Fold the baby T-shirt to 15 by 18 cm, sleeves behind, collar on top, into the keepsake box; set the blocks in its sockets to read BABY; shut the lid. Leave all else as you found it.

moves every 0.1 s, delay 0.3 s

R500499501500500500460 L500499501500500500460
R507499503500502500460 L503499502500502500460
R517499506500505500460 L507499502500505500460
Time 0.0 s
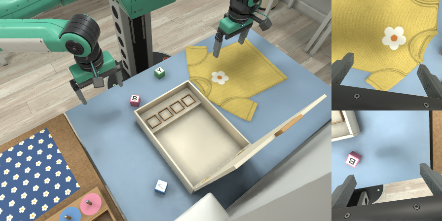C558 R451643356499600500417499444110e361600376 L555645407500600500417500444110e621601473

R529499510500510500460 L512500503500509500468
R539499513500514500477 L516500503500513500500
R544499514500515500500 L518500503500515500500
R544499514500515500500 L519501503499516500500
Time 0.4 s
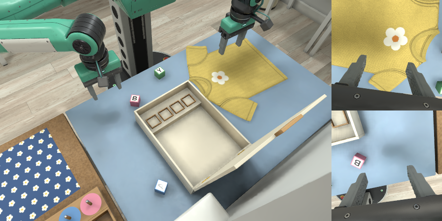C558 R456643357499600500414499449058e364600374 L557645408500600501414500449058e621601474

R542500513500516500500e544495477 L519501504499516500500
R541500512500516500500e542494480 L518501504500516500500
R539500512500515500500e541495483 L518501503500516500500
R538500511500516499500 L517501502500515500500
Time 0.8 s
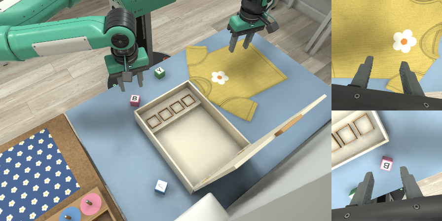C558 R475643363499600500405499470046e381599362 L565646408500600500404500470046e624602479

R537500511499516499500 L518502502500515500500
R535501510500516500500 L518502502500516499500
R534502509500516500500 L517503502500516499500
R533502509500516499500 L517503502500515500500
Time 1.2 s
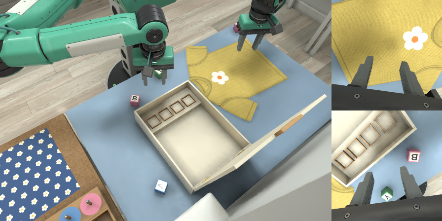C558 R493644368499600500400499494046e399597354 L573646409500600500400500494046e626603484

R531502508500515499500 L517503502500515500500
R529502507500515500500 L516503502500515500500
R528502507500515500500 L516504502499516500500e502501508
R528503507499516499500 L516505501499516500500e502499507
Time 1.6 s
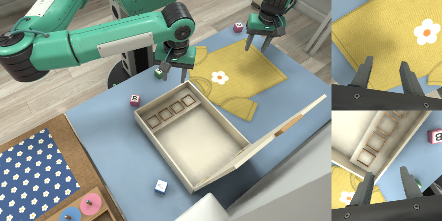C558 R508645371500600500402500518046e416596351 L581648410500600500402500518046e627604489

R526503506499516499500e529499501 L516505501500515500500
R525503505500515500500 L516505501500515499500
R524503504500515500500 L516505501500516499500
R522505504500516500500 L516507502500516500500
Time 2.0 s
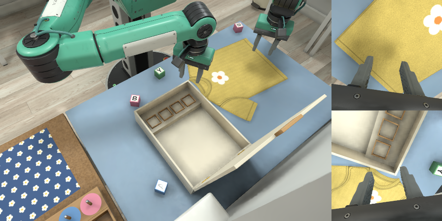C558 R519646374500600500408500539046e429596350 L587650410500600500408500539046e629604493

R521505503500516499500 L516507501500515500500
R520505503500516499500 L516506500500515500500
R518510502500515499500 L516510500500515500500
R517519501500514500500 L515516501500515499500
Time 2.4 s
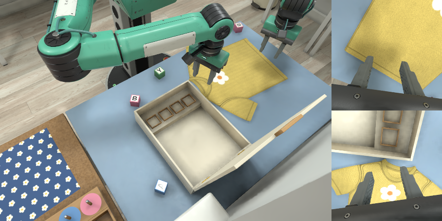C558 R532649376499600500422499562046e441596351 L596654410500600500422500562046e630606496

R516531501500514500500 L515524500500515499500
R514541500499515500500 L515530499499514500500
R511539500500513500500 L512529500500512500500
R508531500500510499500 L509523500500510500500
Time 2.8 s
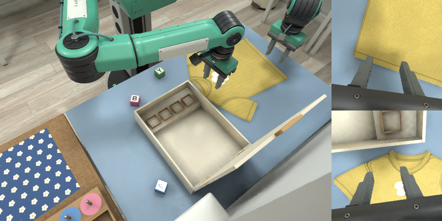C558 R540656376500600500438499579046e449599352 L603660410500600500438500579046e630608499

R504518500499506499500 L504513500500506500500
L501504501
R499499500 L499500501499500499500
L499499500
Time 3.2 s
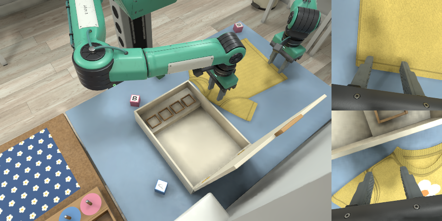C558 R545672376500600500453500588046e454607353 L608672410499600500453499588046e630613500

R499499500
hold
hold
R498498501 L498497500
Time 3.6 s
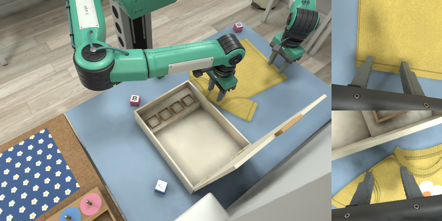C558 R545672376500600500454500589046e455608353 L609672410500600500453500589046e630614501

hold
hold
hold
R501503500 L500502501e500497499
R502507501 L501506502e499501497
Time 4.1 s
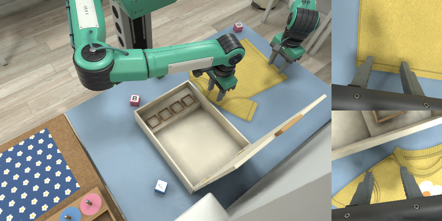C558 R545672376500600500454500589046e455608353 L608672409500600500453500588046e630614501

R503508501501500500500 L502508502501500500500e499504498
R503507501 L501508502
R501504501 L500503501
L499500501
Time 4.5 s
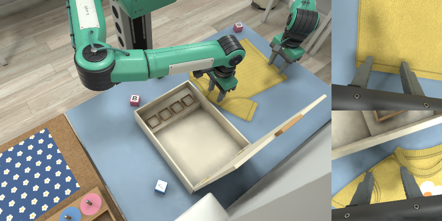C558 R546673376500600500454500589046e455608353 L609673410500600500453500588046e630613501

hold
hold
hold
R499501500 L499500500
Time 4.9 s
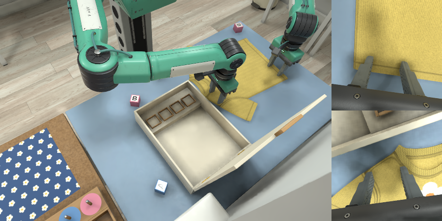C558 R547676377500600501454499589046e456610354 L609676410500600500453500588046e630614501

R499502500 L499501500
R499502501 L499502501
R499502501 L499502501
R499502501 L499502500
R499502500 L499502500
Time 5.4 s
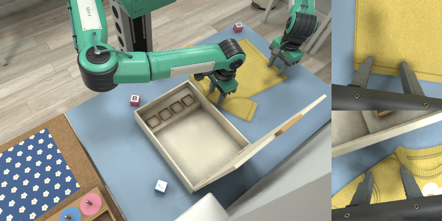C558 R547676377500600501454499589046e456610354 L609676410500600500453500588046e630615501

R499502500 L499502500
R499502500 L499502500
R499502500
hold
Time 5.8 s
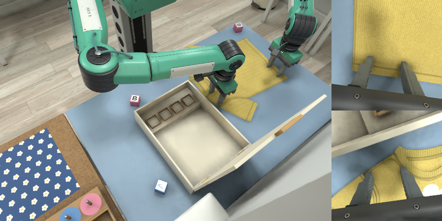C558 R547677377500600501454499589046e456611354 L609677410500600500453500588046e630615501

R499501500
hold
hold
hold
R499502500
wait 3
R499502500500500500493 L499502500500500500493
hold
R499503500500500500493 L499502501500500500493
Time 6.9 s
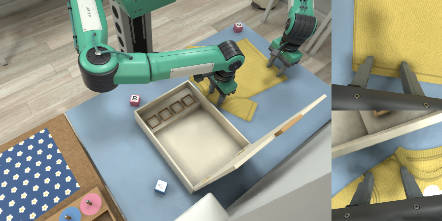C558 R547678377500600500454500589046e456611354 L609677410500600500453500588046e630615501

L499502501500500500493
R499502500500500500493 L499503501500500500493
L500503500500500500493
R499502500500500500493 L500502500500500500493
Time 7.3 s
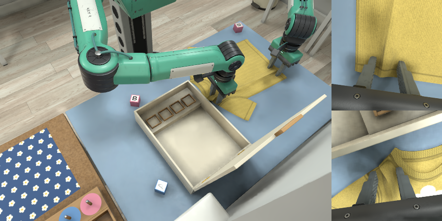C558 R547678377500600500454500589032e456611354 L609677410500600500453500588032e630615501

L499502501500500500493
R499503500500500500493 L499502501500500500493
L499503501501500500493
R499502500500500500496 L499502501501500500494
